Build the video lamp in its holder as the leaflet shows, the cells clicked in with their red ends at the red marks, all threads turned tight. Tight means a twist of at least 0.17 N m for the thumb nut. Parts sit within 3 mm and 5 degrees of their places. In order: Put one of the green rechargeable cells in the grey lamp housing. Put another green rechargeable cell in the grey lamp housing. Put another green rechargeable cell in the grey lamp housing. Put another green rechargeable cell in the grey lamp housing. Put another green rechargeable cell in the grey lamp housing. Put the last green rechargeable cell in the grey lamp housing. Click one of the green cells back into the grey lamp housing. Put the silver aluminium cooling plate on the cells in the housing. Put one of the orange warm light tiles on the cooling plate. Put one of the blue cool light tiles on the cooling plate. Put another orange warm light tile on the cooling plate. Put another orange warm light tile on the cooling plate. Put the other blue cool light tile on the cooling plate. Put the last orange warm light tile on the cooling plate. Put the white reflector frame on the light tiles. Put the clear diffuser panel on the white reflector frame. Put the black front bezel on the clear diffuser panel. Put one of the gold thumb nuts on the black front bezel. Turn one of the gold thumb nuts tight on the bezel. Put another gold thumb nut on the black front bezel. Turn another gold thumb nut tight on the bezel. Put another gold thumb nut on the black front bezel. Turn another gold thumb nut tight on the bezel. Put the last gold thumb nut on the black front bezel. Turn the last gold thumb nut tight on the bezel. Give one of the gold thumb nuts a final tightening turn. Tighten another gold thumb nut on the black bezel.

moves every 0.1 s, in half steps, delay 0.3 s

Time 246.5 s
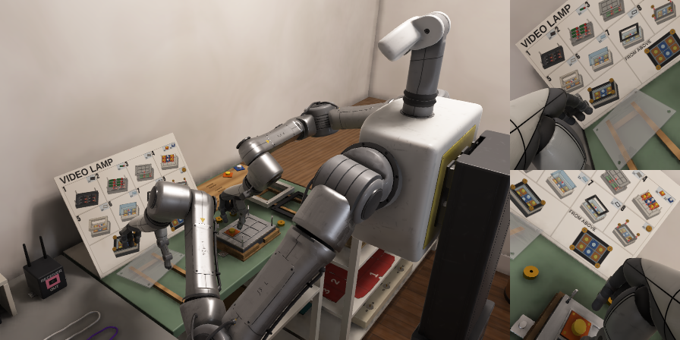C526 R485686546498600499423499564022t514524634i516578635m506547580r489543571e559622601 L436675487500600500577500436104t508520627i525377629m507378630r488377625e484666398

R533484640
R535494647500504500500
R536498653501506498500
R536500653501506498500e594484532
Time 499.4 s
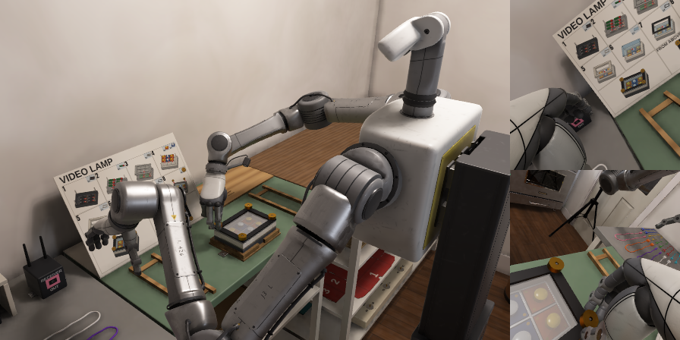C526 R473687540499600499468499405015t516534634i526569636m507563633r489547560e554616599 L421665470500600501577500436104t507524626i525374626m507374627r489373623e484663393

Rt501517495
R506496500500500500500t501516495i498489496
Rt501516495
Rt501515496i498489497
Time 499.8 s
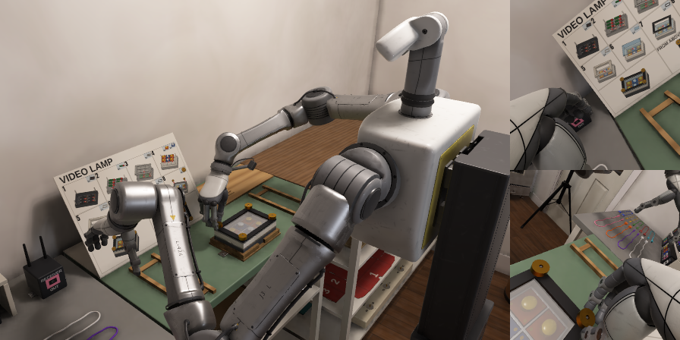C526 R472687540498600499458498409013t516534634i526569636m507559632r489547560e556615601 L421665470500600500577500436104t507524626i525374626m507374627r489373623e484663393

Rt501513496
Rt500513496
R503498500500500500500t500513496
Rt500513496
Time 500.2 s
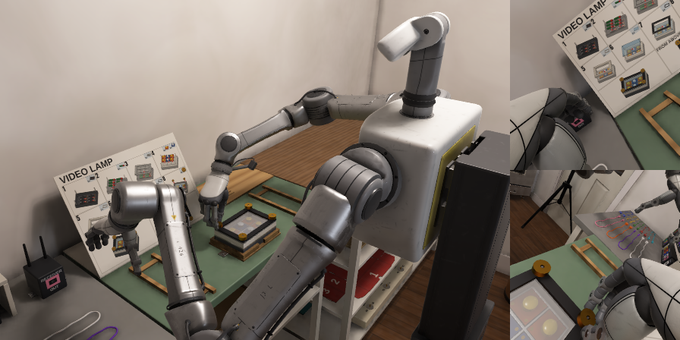C526 R473687540498600499458498409012t516536634i526569636m507559632r489547560e556615600 L422665469500600500577500436104t507524626i525374626m507374627r489373623e484663393

Rt500513496
Rt500513496
Rt500513496
Rt500513496
Rt500512496
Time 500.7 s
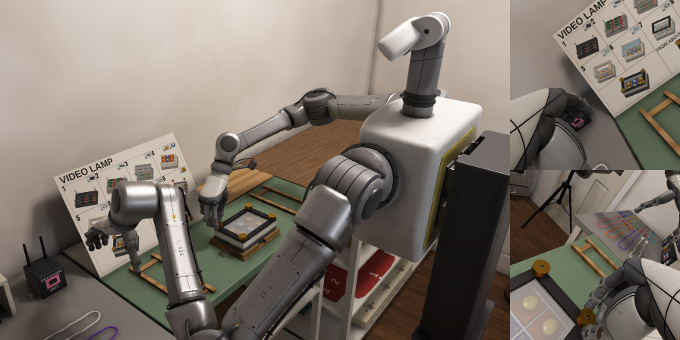C526 R472687540499600499458498409012t516536634i526569636m507559632r489547560e555615600 L421665469500600500577500436104t507524626i525374626m507374627r489373623e484663393

Rt500512496
Rt500511497i498490497
R507498498500502500500t500505499i499496499
R508498496t500499500i500501500
R508498496498502499500m500501500
R508498496i500501500m500502500
Rt500500499i500501500
Rt500499500i500503500m500504501
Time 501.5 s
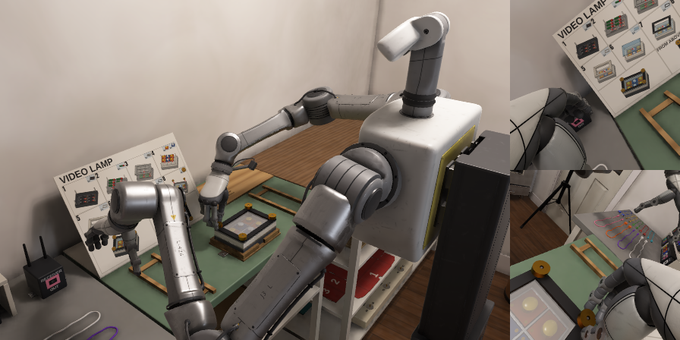C526 R473687540499600498457498410014t516534634i526570636m507559632r489547560e556615601 L421665470500600500577500436104t507524626i525374626m507374627r489373623e484663393

Rt499495500i500505500m501509502r500499502
Rt499494500i500503499m501513502r500498505
Rt499496500i499500499m500512502r500499506
Rt500499500m500505502r500499506
Rm500500501r500499505
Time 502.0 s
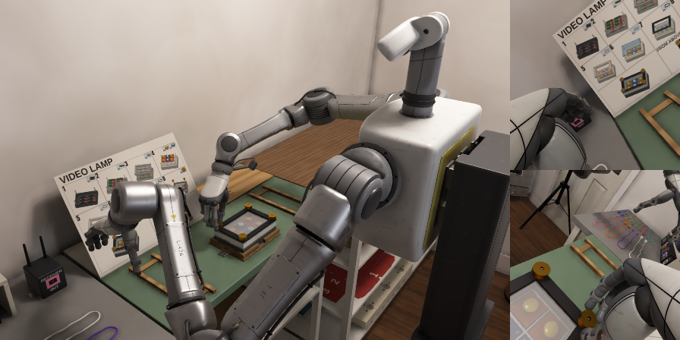C526 R473687540499600498457498410023t515531634i526574636m507567633r489546562e556615601 L421665469500600500577500436104t507524626i525374626m507374627r489373623e484663393

Ri500499500m500498500r500499504
Rr500499503
hold
hold
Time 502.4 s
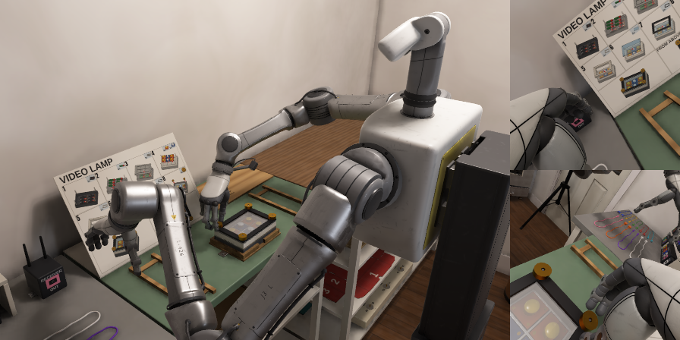C526 R473687540499600498457498410029t515528634i525573635m507574635r489544569e556615601 L421665469500600500577500436104t507524626i525374626m507374627r489373623e484663393

hold
R503496500500482500500
R503492500500456500500
R502488501502426501500
R500484500502400501500
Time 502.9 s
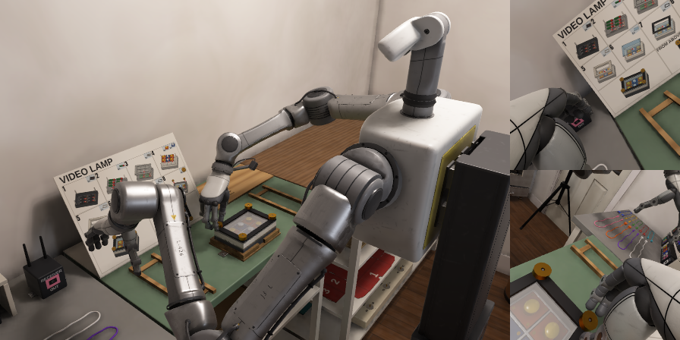C526 R473686539499600498461498408028t515528634i525573635m507573635r489543571e555616600 L421665469500600500577500436104t507524626i525374626m507374627r489373623e484663393

R500484497501386498500
R501490496501382498500
R503494497501382498500
R504494498503384500500
